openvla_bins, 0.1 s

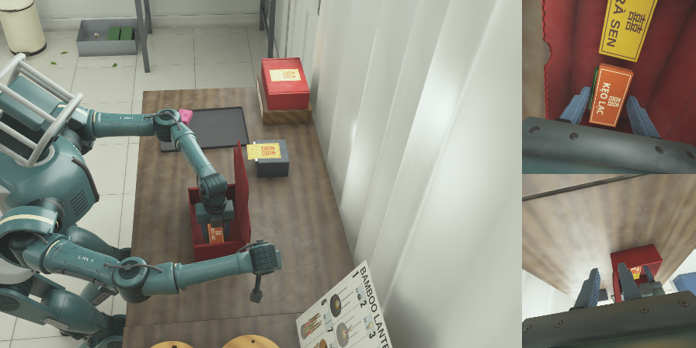R -20 243 1424, -13 24 96, -98 9 -15, 30. L -139 181 1646, -3 71 71, 99 -9 14, 58. Base. Camera 1341, 3 -71 -71

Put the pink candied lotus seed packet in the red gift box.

128 128 128 128 128 128 69 128 116 119 128 128 128 154 128 128 128
